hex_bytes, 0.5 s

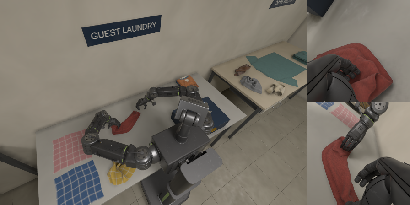R -57 964 725, 0 100 0, -99 0 -15, 37, tips 13 15 105, 18 64 105, 3 64 105, -11 65 102, -23 66 92. L -292 1078 600, -22 98 0, -95 -22 -21, 69, tips 13 2 104, 17 -80 106, 3 -80 105, -11 -80 102, -23 -78 90. Base. Camera 1116, 4 77 64, 100 -5 0

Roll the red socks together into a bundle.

8008008008008008008B58008008008008008008008008008008008008008008008197F28CDB297FE7A6235800800800800800800800800800800800800800800800800800800
